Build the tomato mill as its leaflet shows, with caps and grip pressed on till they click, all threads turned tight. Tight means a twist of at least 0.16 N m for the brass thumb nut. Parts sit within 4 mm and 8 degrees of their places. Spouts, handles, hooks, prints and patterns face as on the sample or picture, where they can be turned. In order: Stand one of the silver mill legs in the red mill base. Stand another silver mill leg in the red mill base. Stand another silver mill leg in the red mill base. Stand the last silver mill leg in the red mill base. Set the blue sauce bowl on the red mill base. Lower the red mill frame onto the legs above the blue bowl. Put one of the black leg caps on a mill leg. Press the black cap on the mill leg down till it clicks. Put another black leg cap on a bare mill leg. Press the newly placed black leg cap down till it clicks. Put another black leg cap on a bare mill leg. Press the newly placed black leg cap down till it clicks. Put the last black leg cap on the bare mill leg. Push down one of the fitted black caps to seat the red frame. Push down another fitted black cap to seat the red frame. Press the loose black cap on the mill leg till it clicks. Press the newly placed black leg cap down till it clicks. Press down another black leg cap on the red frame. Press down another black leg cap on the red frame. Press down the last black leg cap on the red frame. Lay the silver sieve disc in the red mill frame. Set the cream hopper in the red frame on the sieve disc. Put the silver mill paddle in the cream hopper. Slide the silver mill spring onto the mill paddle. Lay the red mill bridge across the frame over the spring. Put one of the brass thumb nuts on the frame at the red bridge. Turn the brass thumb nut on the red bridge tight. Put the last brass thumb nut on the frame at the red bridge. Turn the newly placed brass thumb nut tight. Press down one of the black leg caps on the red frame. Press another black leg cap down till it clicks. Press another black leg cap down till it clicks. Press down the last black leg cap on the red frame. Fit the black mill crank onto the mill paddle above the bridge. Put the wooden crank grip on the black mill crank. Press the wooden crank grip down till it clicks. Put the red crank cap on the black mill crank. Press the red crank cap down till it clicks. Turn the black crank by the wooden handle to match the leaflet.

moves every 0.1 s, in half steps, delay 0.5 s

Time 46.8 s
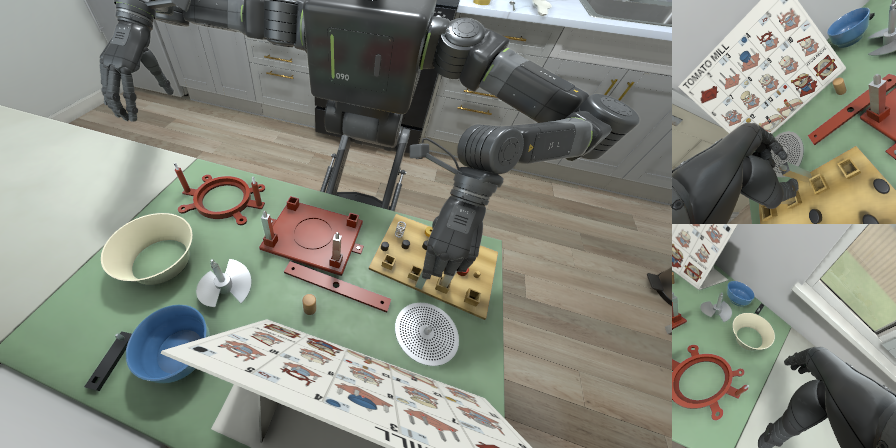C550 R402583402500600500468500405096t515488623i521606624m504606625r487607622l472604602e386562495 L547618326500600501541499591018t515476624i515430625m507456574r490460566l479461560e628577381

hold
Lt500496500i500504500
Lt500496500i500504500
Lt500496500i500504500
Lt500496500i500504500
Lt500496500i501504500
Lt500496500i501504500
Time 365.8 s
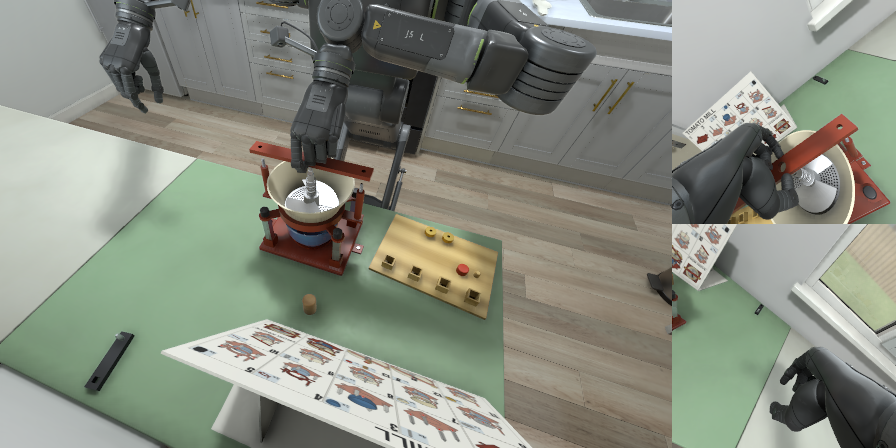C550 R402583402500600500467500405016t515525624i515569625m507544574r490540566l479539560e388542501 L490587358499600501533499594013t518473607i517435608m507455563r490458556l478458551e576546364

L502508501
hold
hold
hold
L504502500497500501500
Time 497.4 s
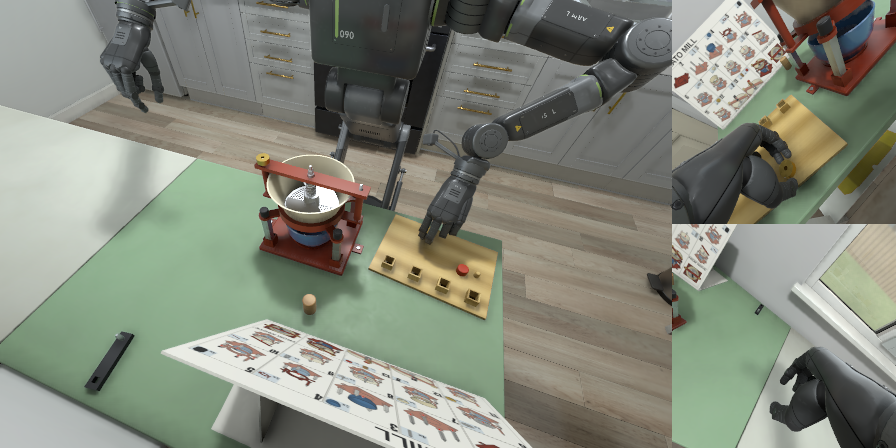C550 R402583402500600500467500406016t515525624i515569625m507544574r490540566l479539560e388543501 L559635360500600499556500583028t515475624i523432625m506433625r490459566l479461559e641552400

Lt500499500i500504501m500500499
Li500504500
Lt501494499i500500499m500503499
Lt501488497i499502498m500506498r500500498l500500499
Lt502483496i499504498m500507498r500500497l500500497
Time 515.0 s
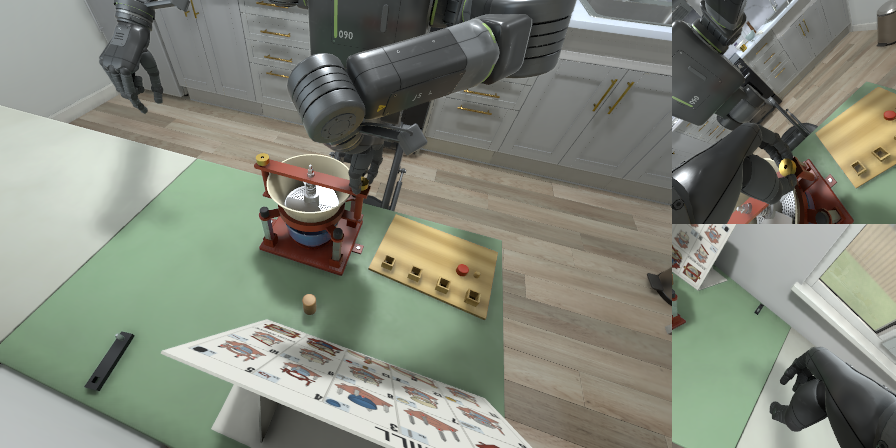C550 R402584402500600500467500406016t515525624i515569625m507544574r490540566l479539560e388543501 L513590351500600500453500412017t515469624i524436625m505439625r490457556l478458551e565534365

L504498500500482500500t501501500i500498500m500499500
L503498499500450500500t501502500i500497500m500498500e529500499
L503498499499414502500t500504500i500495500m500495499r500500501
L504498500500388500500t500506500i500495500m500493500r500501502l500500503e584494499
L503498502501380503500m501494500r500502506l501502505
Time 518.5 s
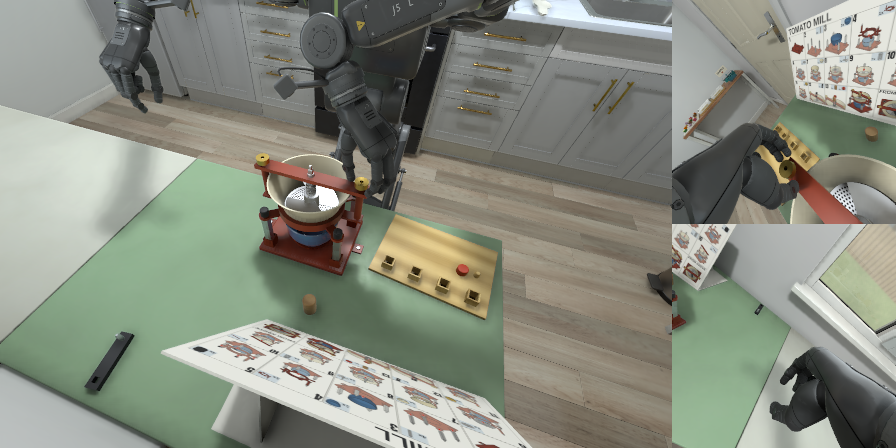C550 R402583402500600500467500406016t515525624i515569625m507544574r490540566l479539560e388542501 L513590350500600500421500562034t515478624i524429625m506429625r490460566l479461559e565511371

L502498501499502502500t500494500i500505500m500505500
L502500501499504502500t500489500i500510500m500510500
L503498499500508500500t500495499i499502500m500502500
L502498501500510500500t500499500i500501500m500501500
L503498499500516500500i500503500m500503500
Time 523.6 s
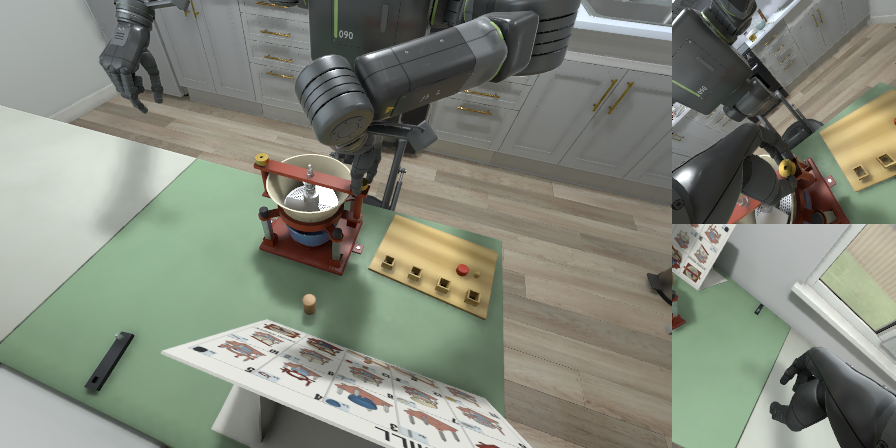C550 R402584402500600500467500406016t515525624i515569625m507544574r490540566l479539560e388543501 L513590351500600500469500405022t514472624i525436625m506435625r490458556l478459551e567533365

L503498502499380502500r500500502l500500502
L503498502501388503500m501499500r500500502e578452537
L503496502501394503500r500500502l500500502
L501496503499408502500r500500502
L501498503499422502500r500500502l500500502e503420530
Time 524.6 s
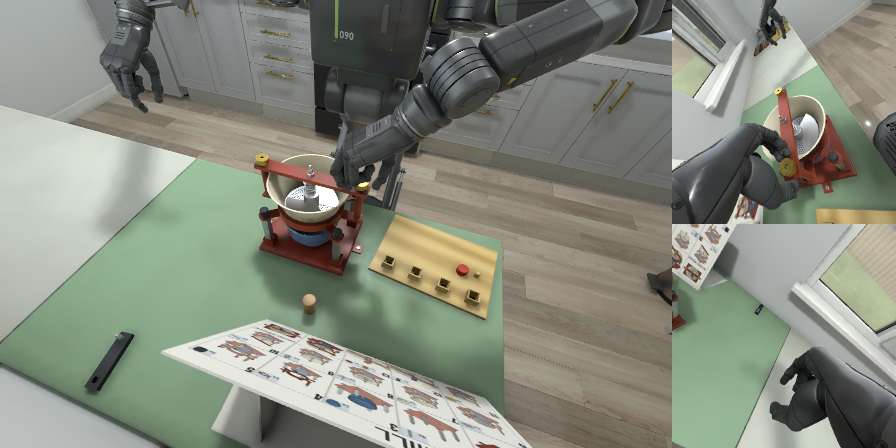C550 R402583402500600500467500406016t515525624i515569625m507544574r490540566l479539560e388543501 L513590350501600500600499499034t515478624i524429625m507428625r490460564l478461559e606520374

L503498499500452500500e501510494
L503500499500450500500e512530484
L501498498500436500500e512548472
L501498498500412500500e494566459
L501498498499392502500e460556457
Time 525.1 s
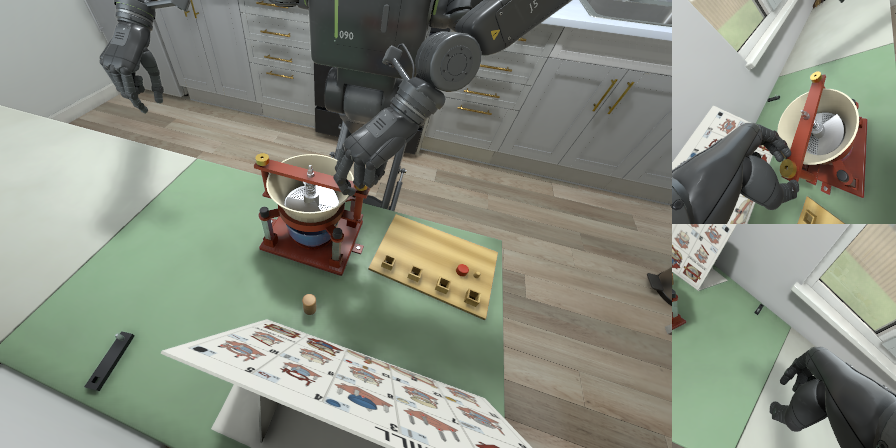C550 R402583402500600500467500406016t515525624i515569625m507544574r490540566l479539560e388543501 L513590351500600500588500547034t515478624i524429625m507428625r490460566l478461560e596498381

L501498498499382502500
L500498500500380500500
L499498502501378498500e382494487
L502500501501380498500
L503500502501380498500e397508496
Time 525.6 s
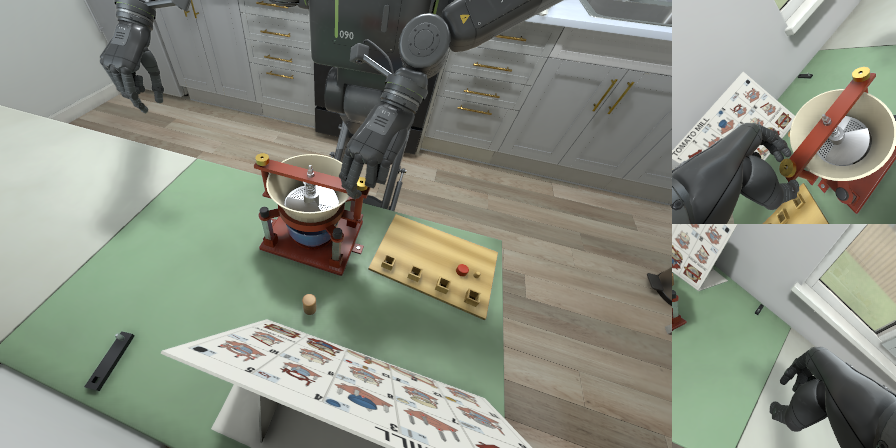C550 R402583402500600500467500405016t515525624i515569625m507544574r490540566l479539560e388543501 L513590351501600501555499584034t515478624i524429625m507428625r490460566l478461560e597505377

L504500500501378498500
L502498501501380498500
L502498501500404500500e443522498
L501498503500448500500
hold
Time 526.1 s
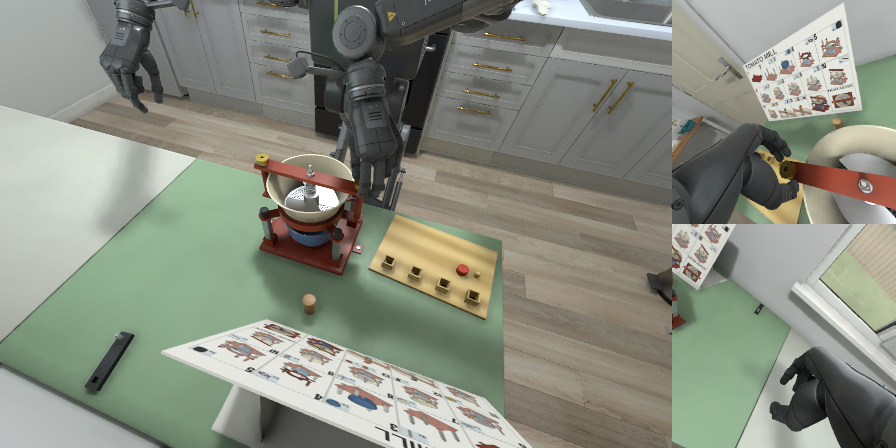C550 R402584402500600500467500406016t515525624i515569625m507544574r490540566l479539560e388543501 L513590350499600500461500592034t515478624i524429625m507428625r490460566l478461560e575509372

L503500502
hold
Lt500498500i500502500m500503500
L502498501500502500500t500492500i500505500m500505500
L502498501500504500500t500490500m500505500
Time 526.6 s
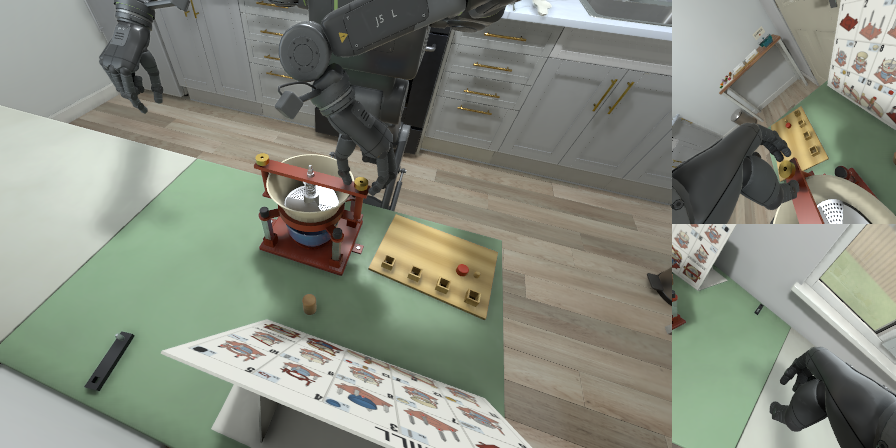C550 R402583402500600500467500406016t515525624i515569625m507544574r490540566l479539560e388543501 L513590350500600500405500532034t515478624i524429625m507428625r490460566l478461560e560513371

L502498501500508500500t500496500i500505500m500505500
L503498499500510500500t500502500i500505500m500505500
L504498500500516500500t499500500i500502500m500502500
L504498500500528500500t500494499m500502499l501500499
L502498501499560502500t501488497i499503499m499503498r500500497l501500497
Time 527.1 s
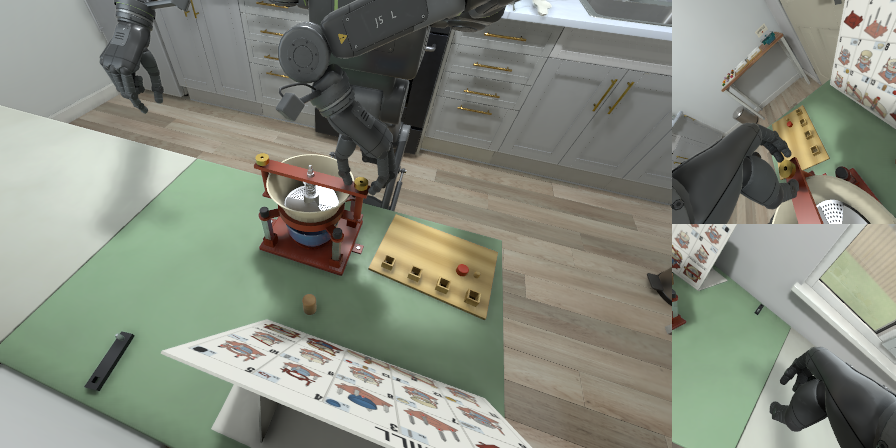C550 R402583402500600500467500406016t515525624i515569625m507544574r490540566l479539560e388543501 L513590351500600500405500532030t515476624i524431625m507431625r490460566l478461560e560513371

L502498501499592502500t501491498i500501499m499502499
L504496500499612502500t500492498i500503499m500503499e571476506
L504496500500618500500t500491498i500504499m500504499r500500497l501500497
L504498500500618500500t499489497i499505499m500505498e595488508
L503498499500618500500t499487497i499506499m500506498r499500497
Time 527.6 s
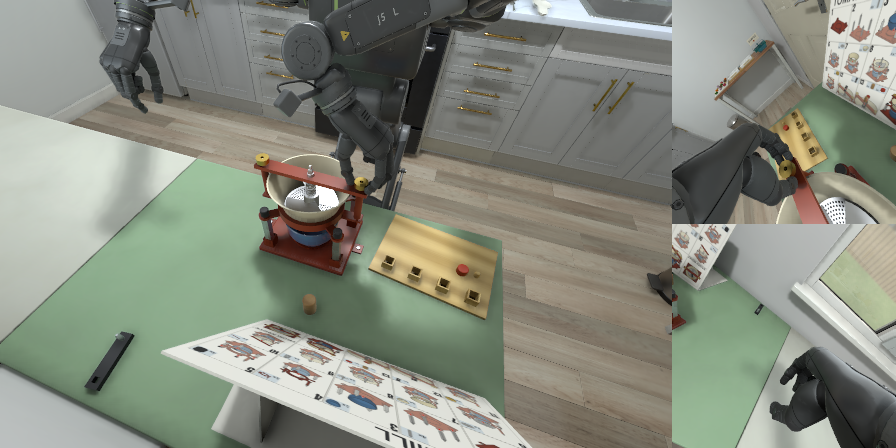C550 R402583402500600500467500406016t515525624i515569625m507544574r490540566l479539560e388543501 L513590350500600500410500543021t515473625i524436625m507436625r490460566l479461560e561512371

L503498499499618502500t499486496i499506498r499500497l500500498e611510513
L503498499499618502500t500484495i499507498m500507497l500500498
L504498500499610502500t500484495r500499497l500500498
L503498499500598500500l500499498e569508521
L503498499502590501500e546494521
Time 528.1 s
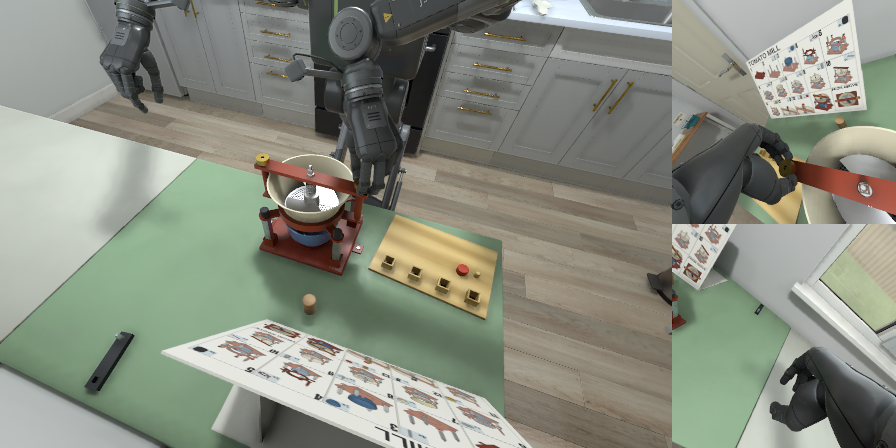C550 R402583402500600500467500405016t515525624i515569625m507544574r490540566l479539560e388543501 L513590351500600501475500597018t516470624i524437625m506437625r491460561l480461555e579508372

L501498498502578501500
L501496498501570503500r500499499l500499499e527522502
L501496498499566502500e531558491
L501496498499568502500t499489497i499505499m500506498r500499499l500499499e531584484
L503498499499574502500t499490497m500505498r499498499
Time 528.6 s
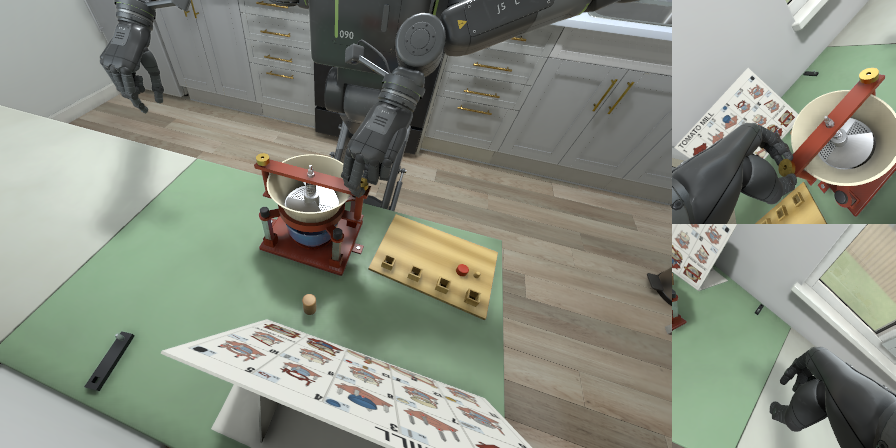C550 R402583402500600500467500405016t515525624i515569625m507544574r490540566l479539560e388543501 L513591351501600500563500578017t516469624i524437625m506437625r490459558l479461552e602512375

L503498499500578500500l500499500
L502498501500586500500t499488497i499505498m500506498
L502498501500598500500t499486496i498507498e458548473
L502498501499608502500t500484495i498507497m500508497
L500498500499616502500e411526465
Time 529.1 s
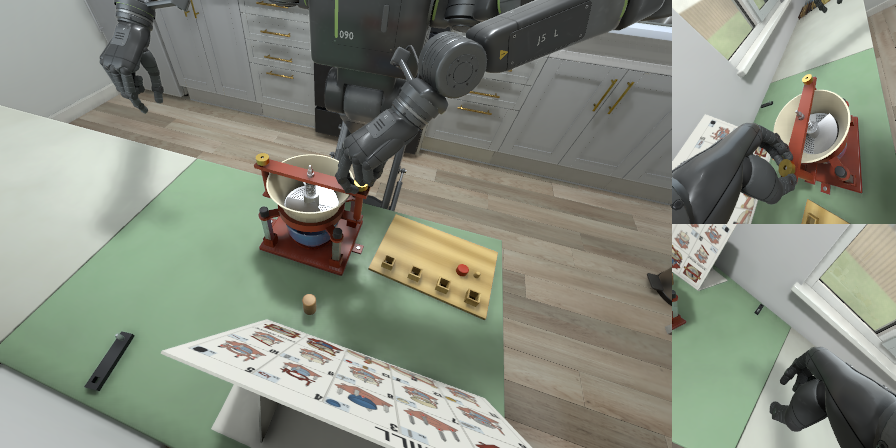C550 R402583402500600500467500406016t515525624i515569625m507544574r490540566l479539560e388543501 L513590351500600500596500529017t516469624i524437625m506437625r490458556l478459551e609520375

L499496502500618500500t500485495
L501496503500620500500i499507498
L501496503500622500500e385506482
L501498503498620499500
L501496503498620499500
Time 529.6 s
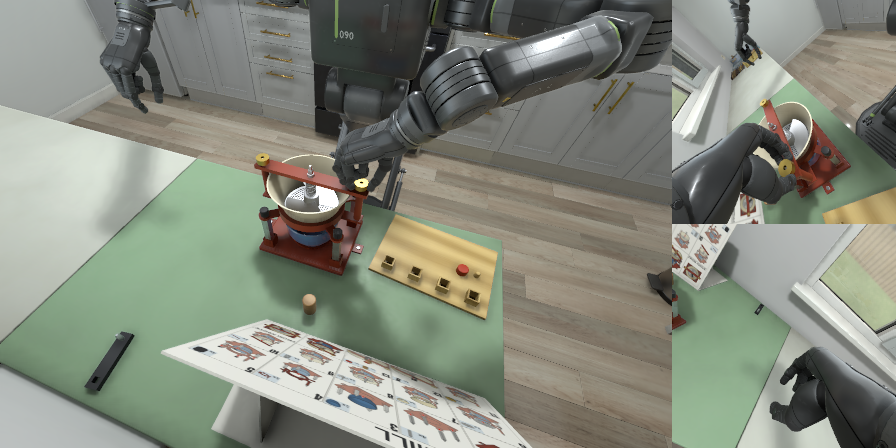C550 R402584402500600500467500406016t515525624i515569625m507544574r490540566l479539560e388543501 L513591350500600500590500456017t515469624i524437625m506436625r489457556l478458551e603534370

L501496503498620499500e406478504
L502496501498596499500e428460508
L502496501497556498500
hold
hold
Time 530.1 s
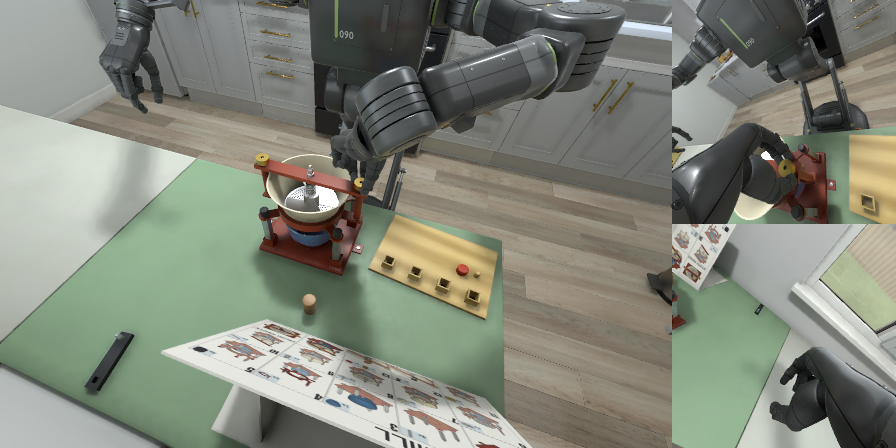C550 R402583401500600500467500406016t515525624i515569625m507544574r490540566l479539560e388542501 L513591350499600501513501401017t515469624i524437625m506437625r489457556l478458551e578537364

hold
L503496499t498490497i499505499m500505498
hold
hold
L503494499
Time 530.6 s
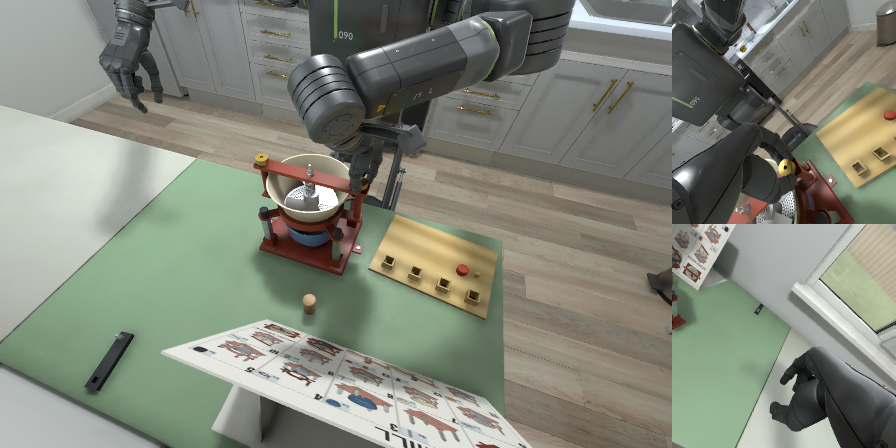C550 R402583402500600500467500406016t515525624i515569625m507544574r490540566l479539560e388543501 L513590351500600501452501412017t515469624i524437625m506437625r489457556l478458551e564533365

hold
hold
hold
L503496502500498500500t500493498i499504499m500505498
L503496502500494500500t500498499i500501499m500502499
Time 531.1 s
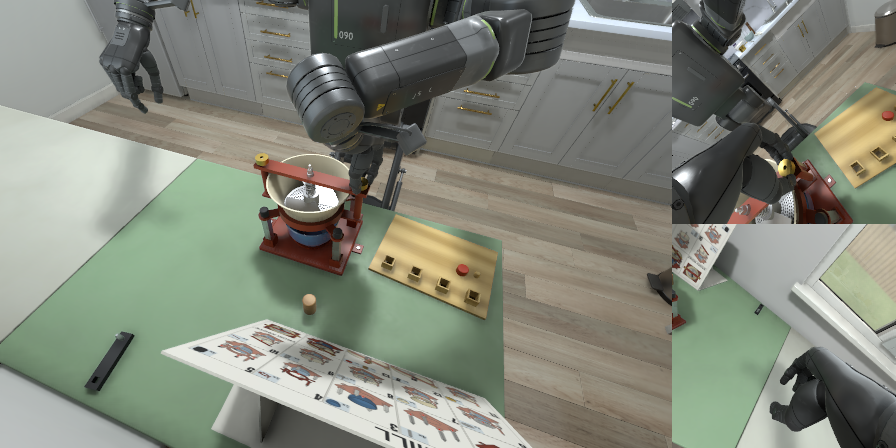C550 R402583402500600500467500406016t515525624i515569625m507544574r490540566l479539560e388543501 L513590351500600500452500412018t514469624i524437625m506436625r489457556l478458551e564533365

L502496501500488500500t500501500i500499500m500499500
L502496501500478500500t500501500i500498500m500498500
L502496501500444500500t500501500i500498500m500498500e532500498
L504498500500408500500t500502500i500498500m500498500
L504500500499386502500t501506500i500495500m500495500r500501501l500501501e592498499
L504500500499378502500t501506500i500495500r500501502l500500503
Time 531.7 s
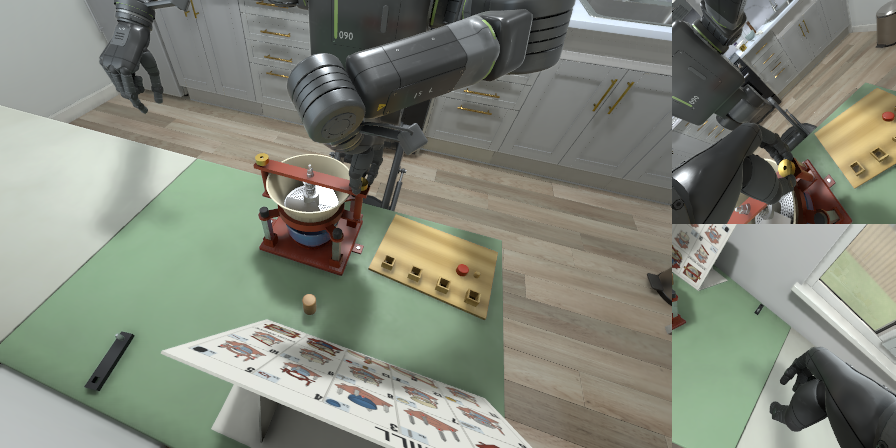C550 R402583402500600500467500406016t515525624i515569625m507544574r490540566l479539560e388543501 L513590350500600500454500411018t514470624i524437625m506436625r489457556l478458551e564533365

L503498502500380500500r500502506l500501504e611490513
L503496502502380501500r500501504l501502506e611484520
Re500500500 L502498504501380503500r500501506
L502498501499380502500r500501505l501501502
L502496501499388502500l501500502
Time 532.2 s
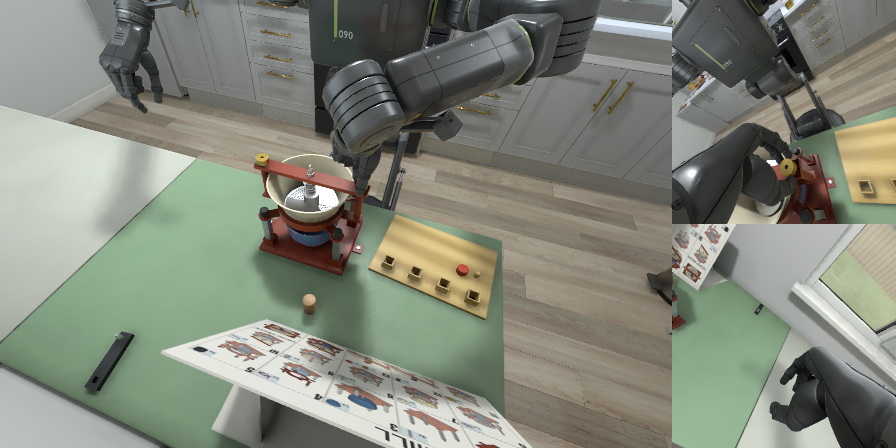C550 R402584402500600500467500406016t515525624i515569625m507544574r490540566l479539560e388543501 L513590350501600500505500400025t514473624i524433625m506432625r490457556l478458551e575533364

L503500502499394502500e556446536
L501498503499406502500r500500501
L501496503499420502500l500500501e499410532
L499498502499428502500
L499498502500432500500e435376538
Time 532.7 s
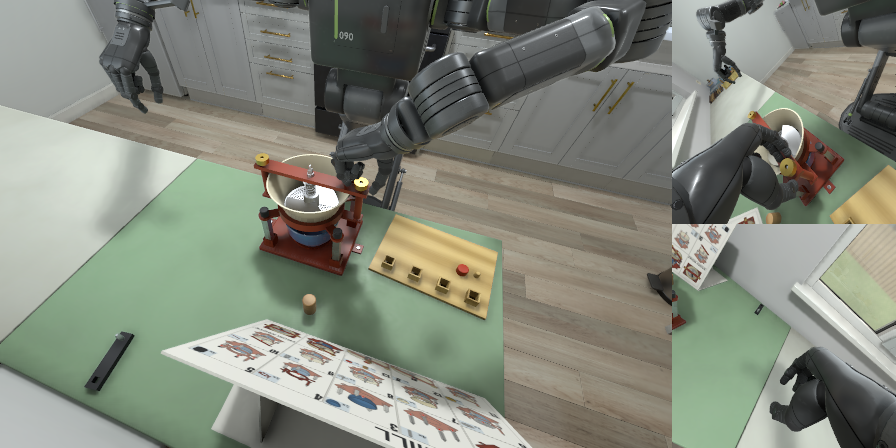C550 R402583402500600500467500406016t515525624i515569625m507544574r490540566l479539560e388543501 L513590350501600500587499450033t514477624i524429625m506429625r490459563l478461558e600528370

L502498501502440501500e433396534
L503498502502448501500e453438523
L503500502502452501500e488488504
L503498499500452500500e506518490
L502498497499450502500e513534482
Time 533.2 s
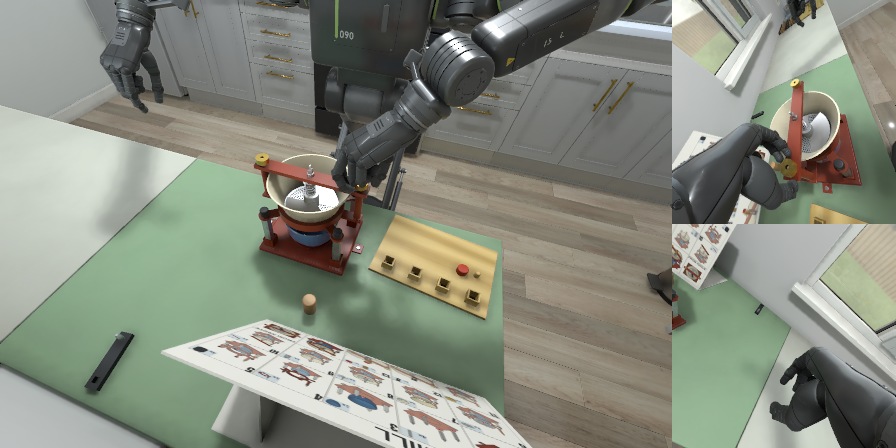C550 R402583402500600500467500406016t515525624i515569625m507544574r490540566l479539560e388543501 L513590350501600500597500523033t514477624i524429625m506429625r490460566l478461559e604510377

L501498498500430500500e507552469
L501500498500406500500e482558461
L500496500500388500500
L500498500498382499500
L500498500498380499500
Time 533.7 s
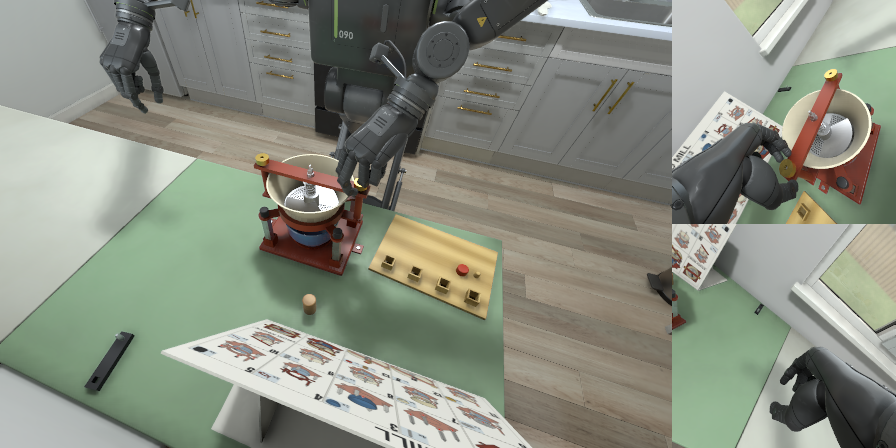C550 R402583402500600500467500406016t515525624i515569625m507544574r490540566l479539560e388543501 L513590351500600501578499563033t514477624i524429625m506429625r490460566l478461559e596498381

L502500501500380500500e383492493
L502500501500378500500
L503498502500378500500
L503500502501380498500
L502500501503384499500e429526497
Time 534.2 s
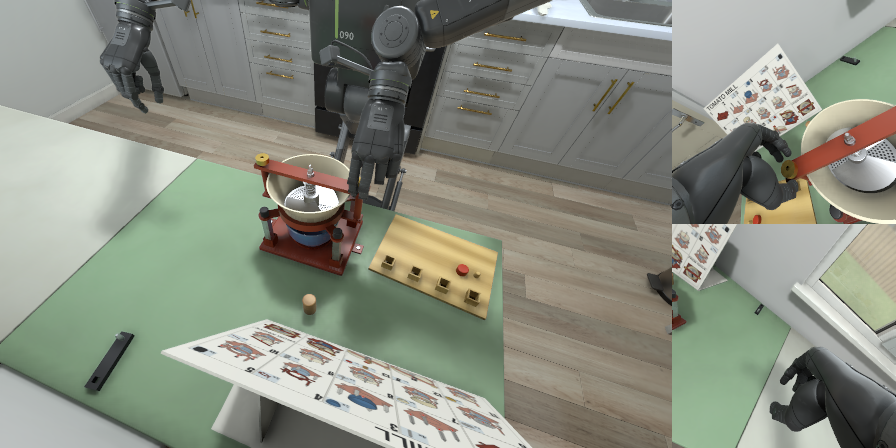C550 R402583402500600500467500406016t515525624i515569625m507544574r490540566l479539560e388543501 L513590350500600500513500599033t514477624i524429625m506429625r490460566l478461559e588507374

L502500501501414498500
L502498501500458500500
hold
hold
L502498501
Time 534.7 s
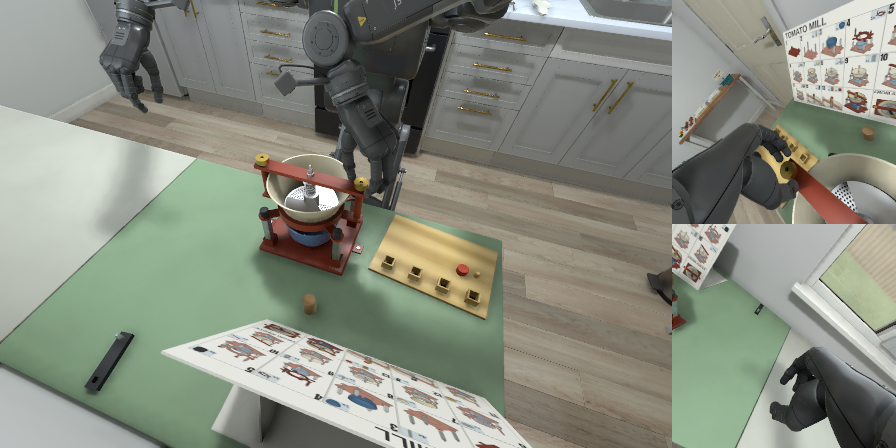C550 R402583402500600500467500406016t515525624i515569625m507544574r490540566l479539560e388543501 L513590350500600499424500565033t514477624i524429625m506429625r490460566l478461559e565508372

Lt501496500i500504500m500505500
L500498500500502500500t501491500i500505500
L502498501500506500500t500491500m500505500
L503498502500508500500t500497500i500505500m500505500
L504498500500512500500t500503500i500505500m500505500
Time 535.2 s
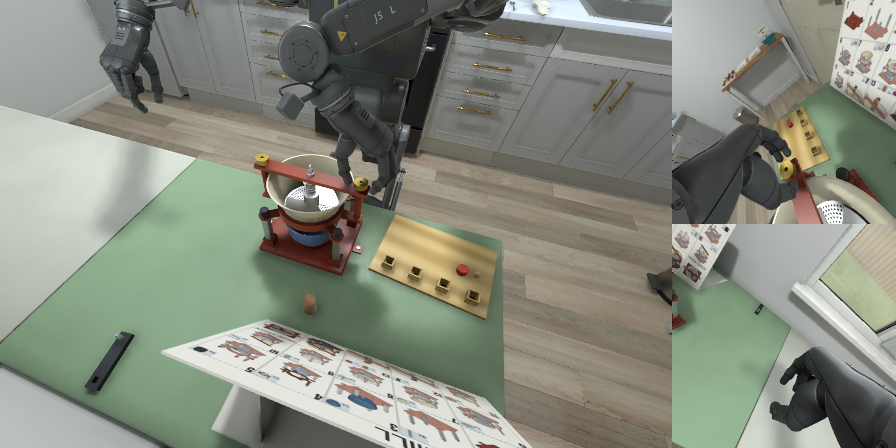C550 R402583402500600500467500406016t515525624i515569625m507544574r490540566l479539560e388543501 L513590350500600500405500532033t514477624i524429625m506429625r490460566l478461559e559511372

L504498500500516500500t500498499i499501499m500501499
L503498499500536500500t501491498i499502499m500502499r500500498l501500499
L502498501499570502500r500500497l501500497
L502498501499600502500t500492499m500502499e558476505
L504498500500612500500t500492498i500503499m500504498r500500497
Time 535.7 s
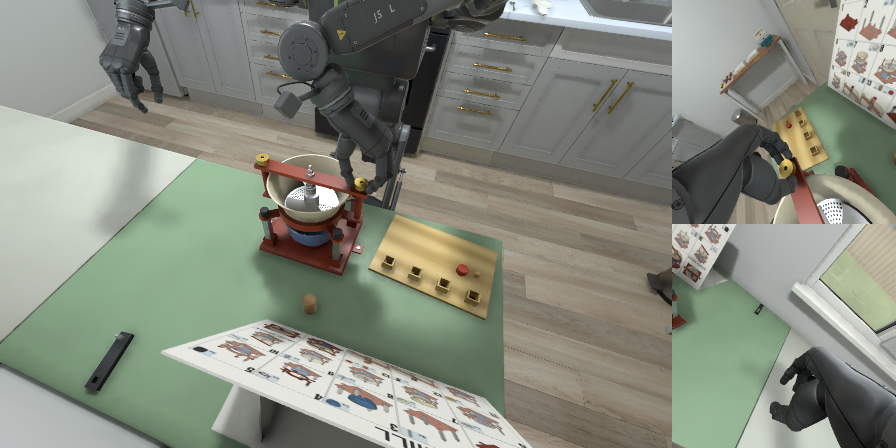C550 R402583402500600500467500406016t515525624i515569625m507544574r490540566l479539560e388543501 L513590350500600500406500535022t515471624i524434625m506435625r490460566l478461559e559511372

L504498500500616500500t500491498i499504499m500505498r500500497l501500498e587482506
L504498500500618500500t500489497i499505499l501499498
L503498499500618500500t499487496i499505499m500505498r500500497l500499498e610504508
L503498499500618500500t499486495i499506498m500506497l500500498
L503498499499616502500t499485496i499507498r500499497l500500498e609518517
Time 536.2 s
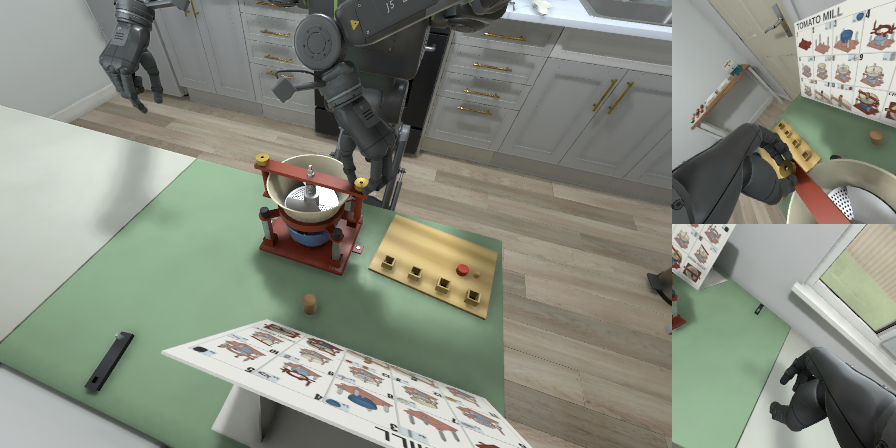C550 R402584402500600500467500406016t515525624i515569625m507544574r490540566l479539560e388543501 L513590350500600500429500570019t516470624i523436625m506436625r490460563l479460557e566508372

L503498499501610503500l500499498
L503498499502600501500t499486496r500499498l500499498e565504520
L501498498501566503500
Lm500507498r500499499l500499499
Lt499489496i499506498m500506498r500499499
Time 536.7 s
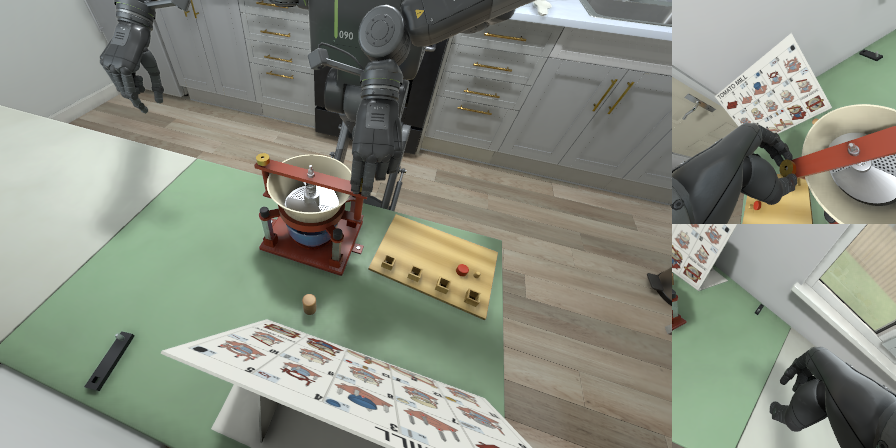C550 R402583402500600500467500405016t515525624i515569625m507544574r490540566l479539560e388543501 L513590350501600500518500598018t516470624i523437625m506437624r490460560l479460554e589507374

L501498498500500500500t499491498i499504499m500504499
L503498499r500499499e496492502
hold
L503498499t499490497r499499499
hold
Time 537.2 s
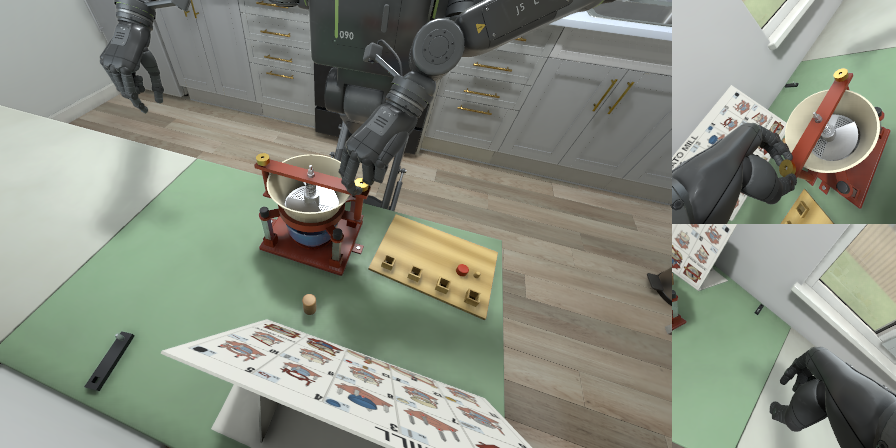C550 R402583402500600500467500406016t515525624i515569625m507544574r490540566l479539560e388543501 L513590351500600500575500566017t515469624i523437625m506437624r490459557l478459552e603509377

hold
hold
L503500499
hold
hold
L503500499500524500500
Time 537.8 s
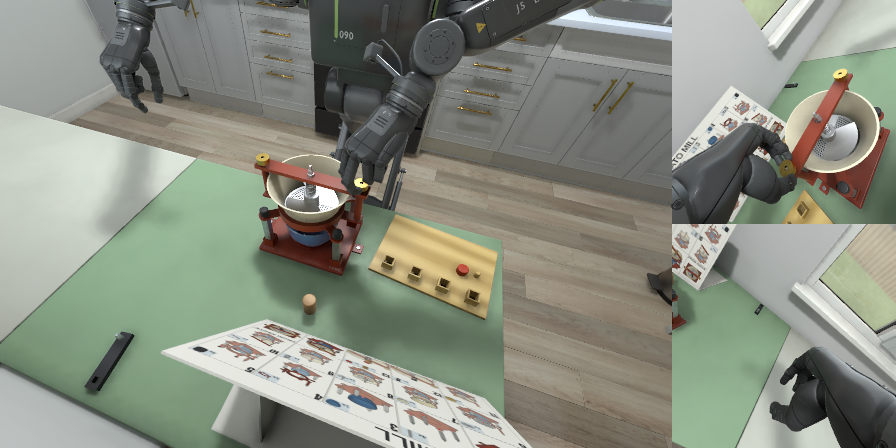C550 R402583402500600500467500406016t515525624i515569625m507544574r490540566l479539560e388543501 L513590351500600500575500566018t515470624i523436625m506436625r489457556l478458551e603508378

L503500499500546500500
L503500499500560500500i500505498e525536494
L501500498500564500500t500489496i500506498m500505498e533570485
L501500498500568500500t500487496m500506498e536596479
L503500499500572500500t500485496e521604477
L503498499500580500500i499506498
L503500499500590500500t500485496i498507498m500507498
L500500500499600502500
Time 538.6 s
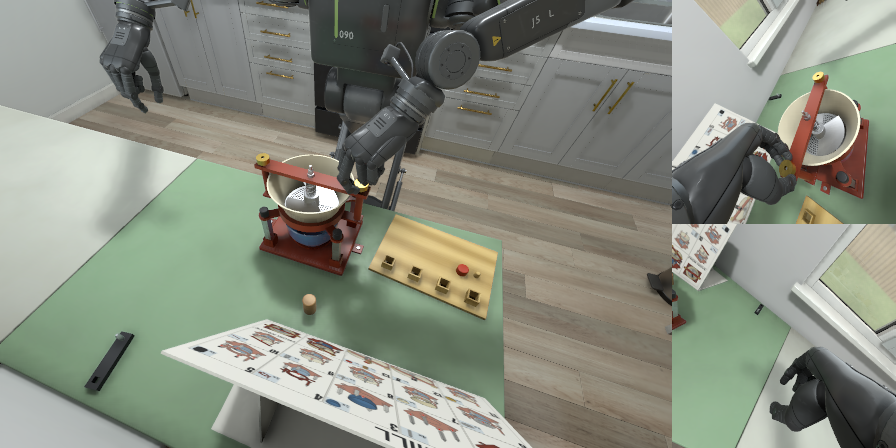C550 R402583402500600500467500406016t515525624i515569625m507544574r490540566l479539560e388543501 L513590351500600500591500542018t515470624i523437625m506436625r489457556l478458551e605511377

L500500500501604503500
L500498500502584501500
L499498502500546500500
hold
hold
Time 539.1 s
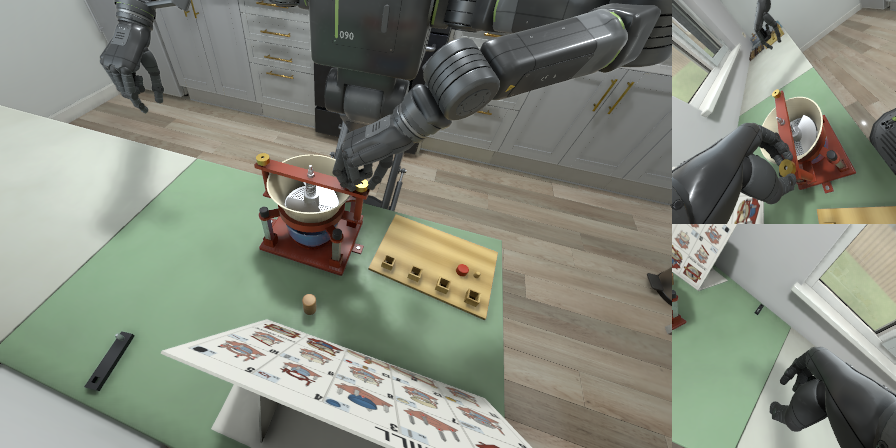C550 R402583402500600500467500406016t515525624i515569625m507544574r490540566l479539560e388543501 L513590350501600500598499479017t515469624i524437624m506436625r489457556l478458551e608531372

L502500501498506499500
L500500500498538499500
L500500500498574499500t499487496i499506498m500505498e427502482
L500500500501598498500t499489497i499505499
L499500502501604498500t499487496i499506498
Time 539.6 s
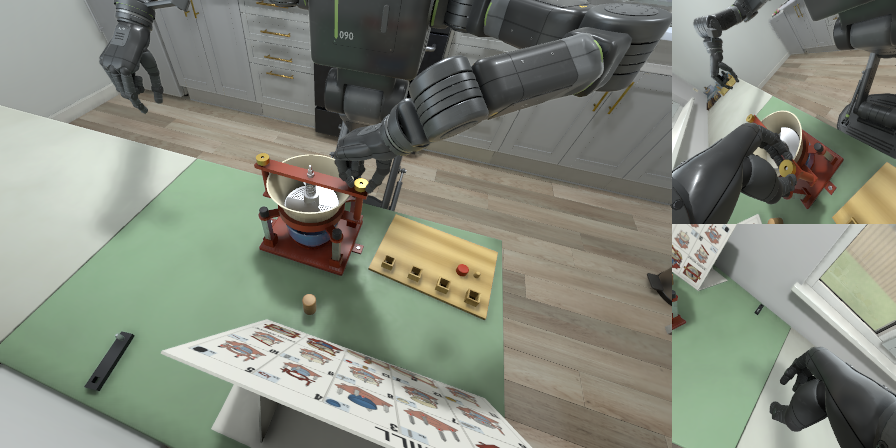C550 R402583402500600500467500406016t515525624i515569625m507544574r490540566l479539560e388543501 L513590350499600501578501438017t515469624i523437625m506437625r489457556l478458551e598538368

L501500503500606500500t500486496i499507498m500506498e401500490
L501498503498608499500t500485495m500507498
L501498503498606499500e415478502
L501498503498600499500e423456507
L502498501499568497500
